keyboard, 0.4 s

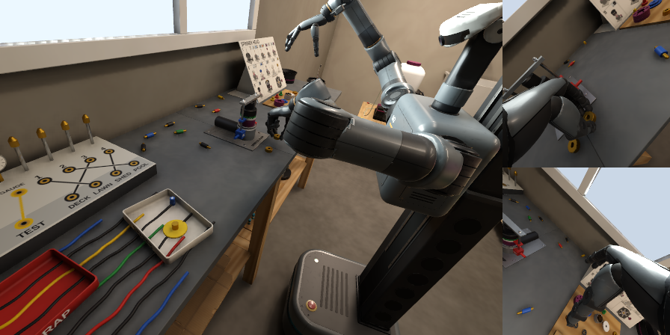R 226 148 1073, 0 100 0, -95 0 31, 96, tips 17 -13 122, 29 106 123, 6 107 125, -18 107 121. L 151 401 818, -2 100 3, 74 3 -67, 17, tips 16 -26 123, 25 -60 125, 6 -60 125, -13 -42 57. Base. Camera 442, 8 57 82, 99 -13 0

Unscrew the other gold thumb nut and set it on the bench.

L> d1 f20 e1 x15 thumb 2 -1 0 ring 0 -2 -1
